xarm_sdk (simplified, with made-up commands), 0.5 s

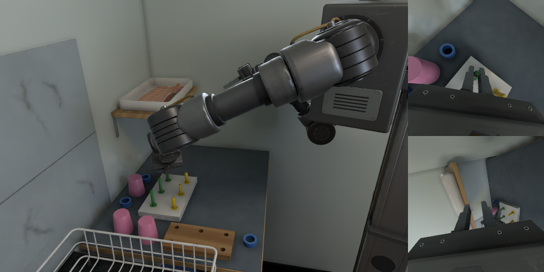R 522 -156 1172, 82 27 -50, -47 -15 -87, 25. L 646 134 910, 43 -44 -78, -71 -70 0, 11. Base. Camera -3 888 1531, 48 -76 -44, -86 -52 -3
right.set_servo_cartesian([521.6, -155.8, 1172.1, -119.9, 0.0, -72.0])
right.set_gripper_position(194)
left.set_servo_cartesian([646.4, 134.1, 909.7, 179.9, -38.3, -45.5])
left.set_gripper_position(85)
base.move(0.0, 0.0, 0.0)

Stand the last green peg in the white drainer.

right.set_servo_cartesian([521.7, -155.6, 1172.1, -119.9, 0.0, -72.0])
left.set_servo_cartesian([646.5, 134.0, 903.7, 180.0, -38.3, -45.6])
left.set_gripper_position(0)
base.move(0.1, 0.0, 0.0)
